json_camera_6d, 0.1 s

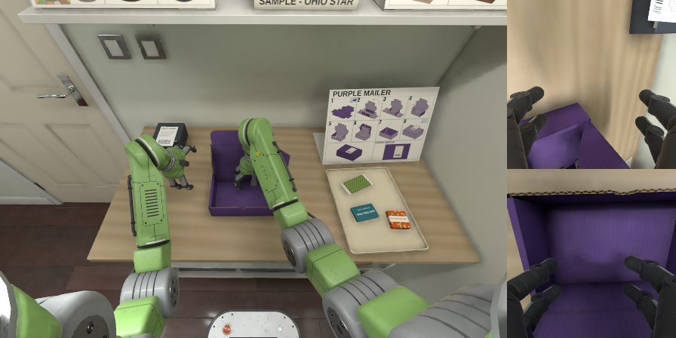R 0 50 811, -2 58 81, -100 -1 -2, 77, tips 18 -46 147, 18 46 147, -18 46 147, -18 -46 147. L -230 -3 779, 10 13 99, 5 -99 12, 110, tips 18 63 147, 18 -63 146, -18 -63 146, -18 64 146. Base. Head 0 53. Camera 759, 0 -60 -80
{"right": {"position": [0.000, 0.050, 0.811], "rotation": [0.002, 0.811, -0.585, -1.000, -0.012, -0.020], "gripper": 0.077, "thumb": [0.018, -0.046, 0.147], "index": [0.018, 0.046, 0.147], "middle": [-0.018, 0.046, 0.147], "ring": [-0.018, -0.046, 0.147]}, "left": {"position": [-0.230, -0.003, 0.779], "rotation": [-0.993, -0.040, 0.108, 0.053, -0.991, 0.123], "gripper": 0.110, "thumb": [0.018, 0.063, 0.147], "index": [0.018, -0.063, 0.146], "middle": [-0.018, -0.063, 0.146], "ring": [-0.018, 0.064, 0.146]}, "base": [0.000, 0.000, 0.000], "head": [0.001, 0.923]}

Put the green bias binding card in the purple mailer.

{"right": {"position": [0.025, 0.052, 0.778], "rotation": [-0.007, 0.800, -0.599, -1.000, -0.014, -0.007], "gripper": 0.077, "thumb": [0.018, -0.047, 0.147], "index": [0.018, 0.047, 0.147], "middle": [-0.018, 0.047, 0.147], "ring": [-0.018, -0.047, 0.147]}, "left": {"position": [-0.230, -0.003, 0.778], "rotation": [-0.993, -0.040, 0.107, 0.053, -0.991, 0.122], "gripper": 0.110, "thumb": [0.018, 0.063, 0.146], "index": [0.018, -0.063, 0.146], "middle": [-0.018, -0.063, 0.146], "ring": [-0.018, 0.063, 0.146]}, "base": [0.000, 0.000, 0.000], "head": [0.001, 0.923]}
